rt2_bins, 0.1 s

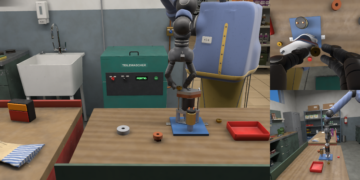R 689 7 210, 0 0 -100, 41 -91 0, 29, tips 0 -27 176, 15 25 178, -15 25 178. Base. Camera 1693 438 578, -78 -53 -34, -56 83 -2

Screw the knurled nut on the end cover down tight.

0 128 128 128 128 128 166 207 128 128 128 128 128 128 128 128 128 128 128 128
